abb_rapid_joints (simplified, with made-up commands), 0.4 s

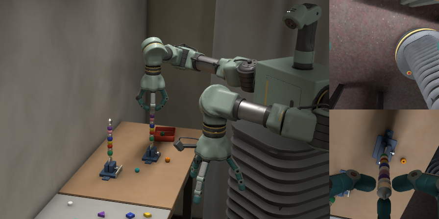R joints 71 83 -52 122 -133 136 46, 339 -430 194, 0 0 -100, -54 84 0, 24, tips 0 -20 132, 17 10 132, -17 10 132. L joints 103 36 -93 101 -116 113 -63, 495 170 202, 0 0 -100, 0 -100 0, 142, tips 0 82 147, 71 -41 147, -71 -41 147. Torso joints 328. Base. Camera 1225 1135 844, -49 -81 -34, -86 51 2
T_ROB_R: MoveAbsJ [70.7,82.6,-52.1,122.2,-133.5,136.4,46.0], v10, fine, tool0;
T_ROB_R: g_MoveTo 23.8;
T_ROB_R: Set_thumb [0.0,-20.1,132.2];
T_ROB_R: Set_index [17.1,9.8,132.4];
T_ROB_R: Set_middle [-17.3,9.8,132.3];
T_ROB_L: MoveAbsJ [103.1,36.3,-93.0,100.7,-116.1,113.2,-62.7], v10, fine, tool0;
T_ROB_L: g_MoveTo 142.1;
T_ROB_L: Set_thumb [0.0,82.0,146.6];
T_ROB_L: Set_index [71.1,-41.0,146.5];
T_ROB_L: Set_middle [-71.1,-41.0,146.5];
Set_torso [328.1];
Set_base [0.0,0.0,0.0];

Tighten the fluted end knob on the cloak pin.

T_ROB_R: MoveAbsJ [75.6,83.1,-57.7,122.3,-131.8,134.5,-12.3], v60, fine, tool0;
T_ROB_R: g_MoveTo 23.5;
T_ROB_R: Set_thumb [0.0,-19.4,132.2];
T_ROB_R: Set_index [16.6,9.3,132.3];
T_ROB_R: Set_middle [-17.4,9.9,132.2];
Set_base [0.1,0.2,0.0];
